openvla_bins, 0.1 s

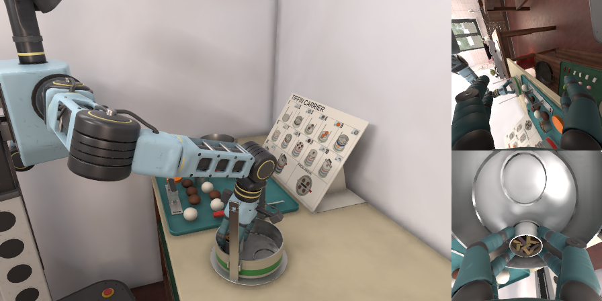R 19 213 751, -19 87 46, -43 35 -83, 32, tips 19 -25 130, 19 23 131, -19 24 131, -19 -25 131. L -368 30 1033, 39 70 -60, 0 65 76, 112, tips 19 66 131, 19 -66 131, -19 -66 131, -19 66 131. Base. Camera 523, -1 -93 -38

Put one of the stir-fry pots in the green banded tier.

128 128 128 128 128 128 86 128 126 128 128 130 128 128 130 128 128 126 128 128 128 128 128 128 128 255 128 128 128 128 128 128 128 128 128 128 128 128 128 128 128
